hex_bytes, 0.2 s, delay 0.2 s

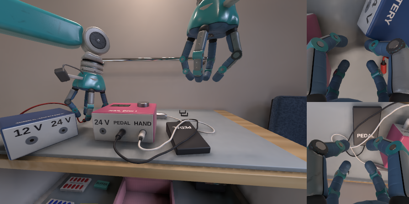R 108 -13 228, -1 99 10, -76 -7 64, 37, tips 0 -25 123, 25 0 123, 0 25 123, -25 0 124. L -207 99 307, -17 98 -10, -78 -20 -59, 37, tips 0 22 122, 29 0 123, 0 -28 123, -29 0 123. Base. Camera 164, 0 20 98, 100 0 0

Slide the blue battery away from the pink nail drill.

800800800800800800B4F8008008008008008008008008008008008006CE8117569747907B7FFF80067771B6718006CF8009906C99908006CF800800800
